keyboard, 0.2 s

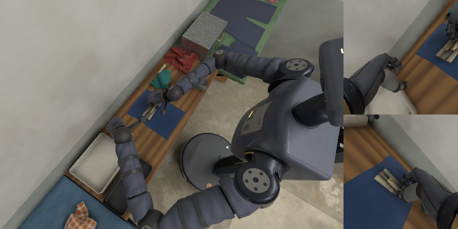R -47 836 393, 0 100 0, -94 0 35, 10, tips 15 34 124, 21 60 125, 4 58 125, -13 55 122, -27 57 109. L -202 773 232, 0 100 0, 63 0 -78, 40, tips 15 -19 124, 21 -75 126, 4 -74 126, -13 -75 122, -28 -77 109. Base. Camera 876, 6 92 38, 100 -7 0

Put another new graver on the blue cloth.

R> z2 thumb 1 -7 1 index 0 4 1 middle 0 4 1 ring 0 3 1 little 0 2 0
